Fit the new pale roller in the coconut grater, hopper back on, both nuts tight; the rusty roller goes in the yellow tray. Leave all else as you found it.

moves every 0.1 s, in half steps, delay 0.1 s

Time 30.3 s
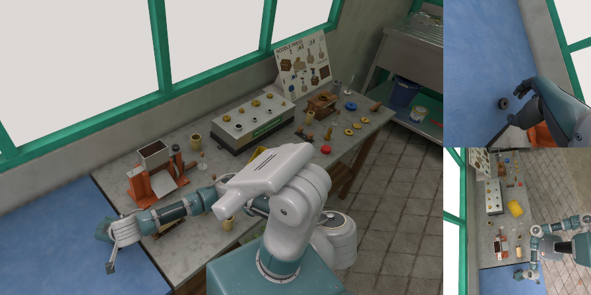C544 R420733387509594534403500525043t515518625i523576626m506576626r490540566l479539559e515685399

R520400539495510504500e514428545
R522396540495510504500e516412546
R522392540493512503500e521412542
R524394541493512503500e522426533
R528398546493512503500e525442528
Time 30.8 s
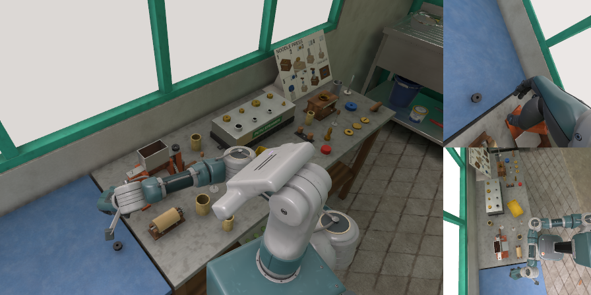C544 R425710396508595529406498533043t515518625i523576626m506576626r490540566l479539560e519667410

R531404555492514505500
R535416568491518506500
R542430579490520508500
R549450591487522509500
R552468597487526509500
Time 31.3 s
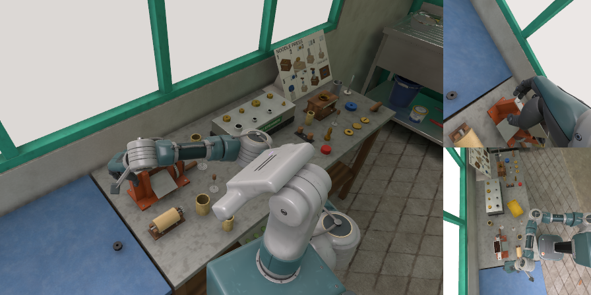C544 R434686414506598520412496548043t515518625i523576626m506576626r490540566l479539560e528657417

R554484601487526509500
R554494601486526510500
R556500602486526510500
R553500603486528510500
R553504600487528509500
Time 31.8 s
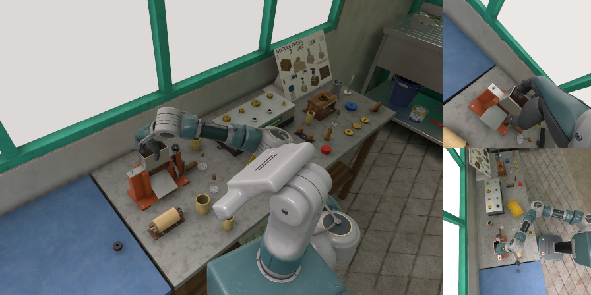C544 R448683440501600506426496567043t515518625i523576626m506576625r490540566l479539560e544659423

R553508600487526509500
R551518594487524509500
R548532585489522510500
R536542566493518507500
R524546544495512504500
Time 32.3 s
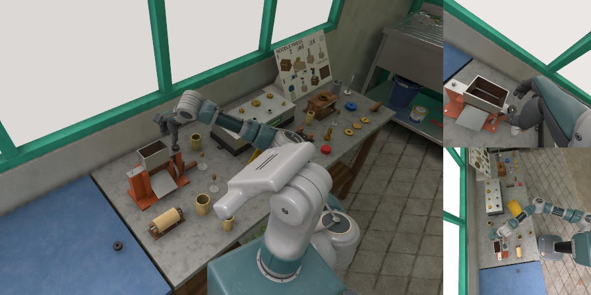C544 R460688464493600495442500582043t515518625i523576626m506576626r490540566l479539560e554662424

R512540522497508501500
R505528510499504502500
R502514501
R501504498
hold
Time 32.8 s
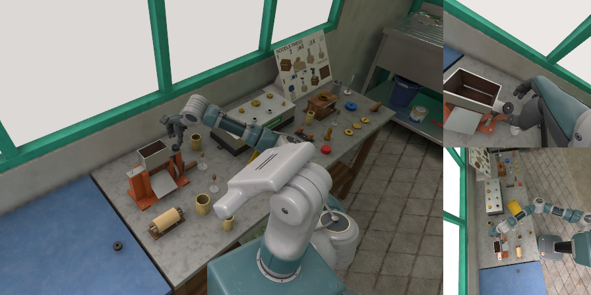C544 R463696469491599494446501584043t515518625i523576626m506576625r490540566l479539560e557667424

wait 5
R498498496
hold
R498498496
hold
hold
R499518497t500502500i500498500m500498500
R498538496t501508499i500495499m500496499l500500499
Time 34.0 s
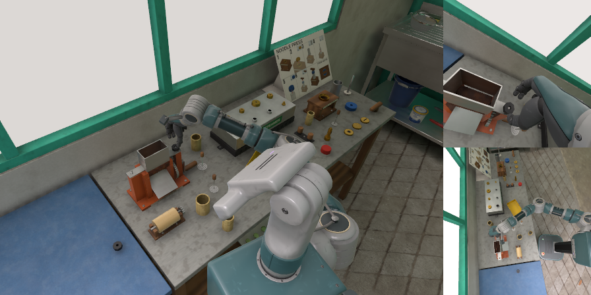C544 R463696469491599494446501584043t515518625i523576626m506576626r490540566l479539560e557667424

R499548497t500502500i500498500m500498500l501500500e503520495
R499538497t501510498i500494499m500495499r500500499l500500499e504510498
R499524497500498500500t499500500i500499500m500498500r500500501l500500501e504506498
R493510496t500509498i500495499m500496499r500500499l500500499e494504498
R467498500t499497501i500501501m500500501r500500501l500500501
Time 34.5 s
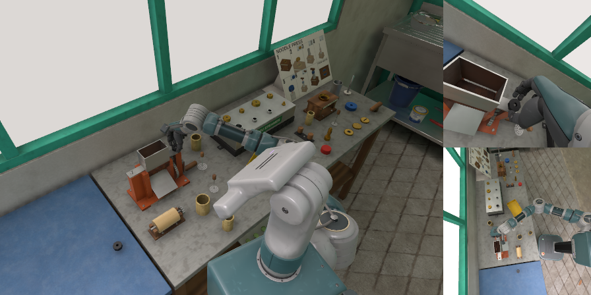C544 R463705469491599493446501584030t515525624i523570625m506570625r490540566l479539559e558670423

R448496507
R493496533t502499501
R560498548503502499500t501503500i500501500
R594498513t499505499
R579498465t491509499
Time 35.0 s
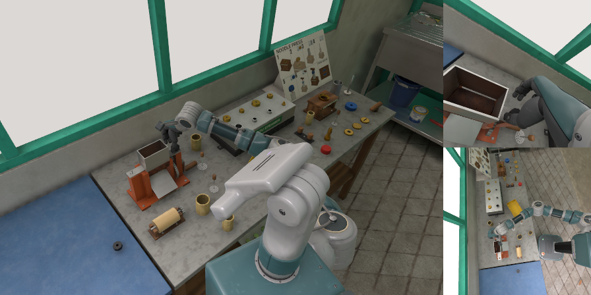C544 R459705473491599493445501583041t527515625i523571626m506571626r490540566l478539560e554670423

R500498429t493509499
R428498428t498502500e450500497
R399498476t498500500e412486496
R419500522i501489499
R503500562i501496499m501496499
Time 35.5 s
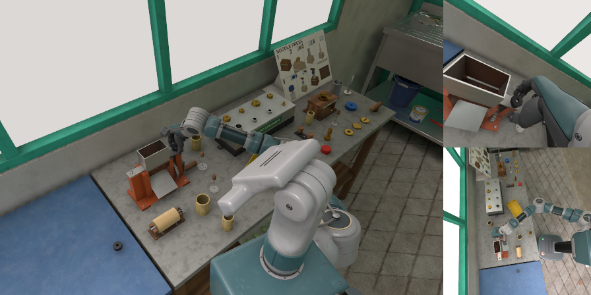C544 R464705466491599495448500585038t515524625i523578626m505576627r490540566l478539560e556671423

R576498567
R598498517i501500500
R578498467t488504499
R501498432t490508499e519508500
R428500428t498502500e452500498
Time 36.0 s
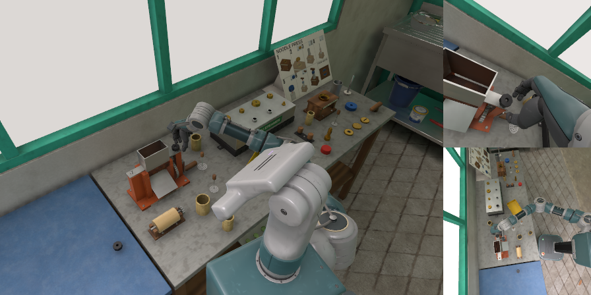C544 R470705471491599494446500584034t517521625i524570625m506570626r490540566l478539560e563672423

R400498474
R418500521i501490499
R499498561t501500500i500496500
R574498566i500499500
R599498516
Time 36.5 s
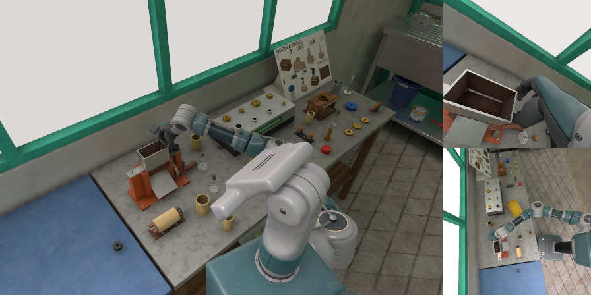C544 R455705470492600494445501584033t515523625i523570625m506571626r490540566l478539560e550670422

R580498468i500501500e583510503
R501498432t490508499e519504500
R428500428t498502500
R399500476
R418502521i502489499
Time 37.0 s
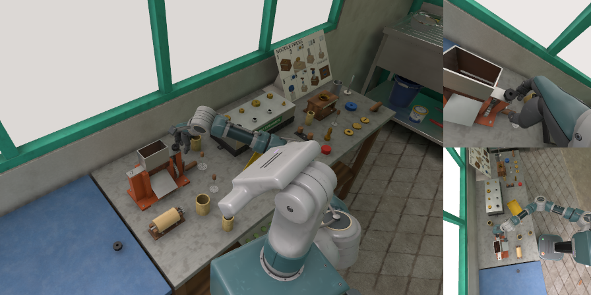C544 R467704467491599495448499586037t514523625i521581626m506571626r490540566l478539560e561671423

R499498561
R574496566i500499500
R598498517
R580498468t488503499e583510503
R501500432t490508498e519504500
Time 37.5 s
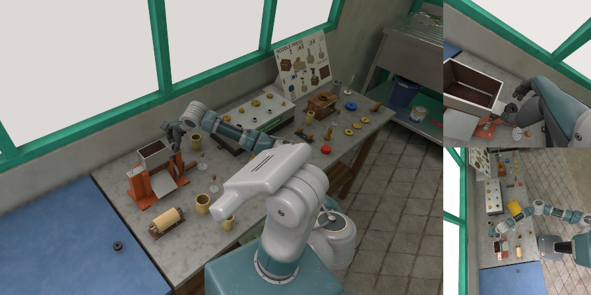C544 R461705473491599494445501584041t529515625i523570626m506571626r490540566l478539560e558671423

R432500428t498502499
R430498472
R466500509i502490499
R504500524i501494499
Rt501499500i500499499m500497499
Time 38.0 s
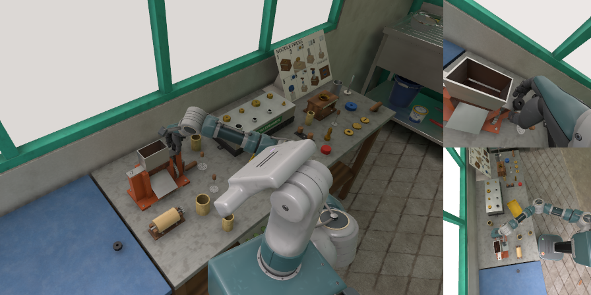C544 R461705467492599494446500584034t514523624i523571626m506573626r490540566l478539560e557671423

Rm500500499
Ri500501500
Rm500501500
hold
R482498498
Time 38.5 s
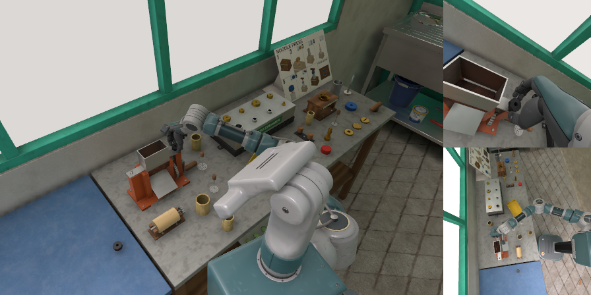C544 R463705469491599494446500584033t515523624i524571625m506571625r490540566l478539560e557671423

R451498502
R465498518
R529498544t500503500
R584500535t499503500
R596500488t492506499e593510507
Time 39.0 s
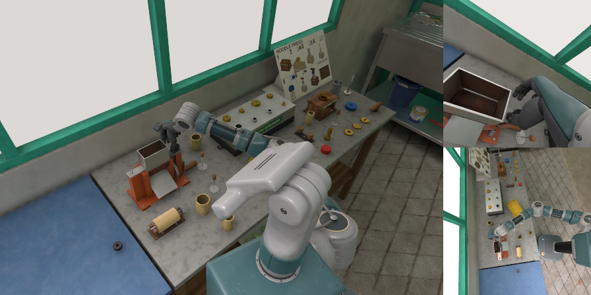C544 R458704472491599494445501584038t522518625i524571625m506571625r490540566l478539560e552670423

R547498449t487512499
R461500420t496505499
R409500449t500501500
R400500498t500499500i501494499
R459500542i501492499
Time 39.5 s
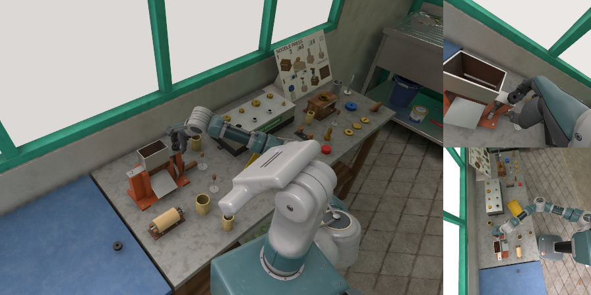C544 R466704467491599495448499585037t514524624i522581626m506572625r490540566l478539560e558671423

R545498574i500499500m500498500
R594500546e572498510
R596500490
R547500449t486507500
R460502422t495504500
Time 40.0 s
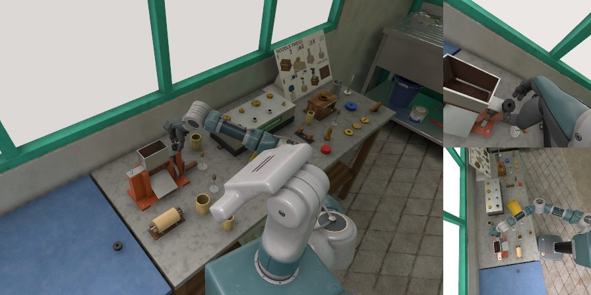C544 R467704472491599495446500584036t519520625i523571625m506571625r490540566l478539560e561670423

R426500448498500499500t499501500
R449500494498500499500
R495500523498500499500i501491499
R516498527i500498500m500495499
Rm500499500
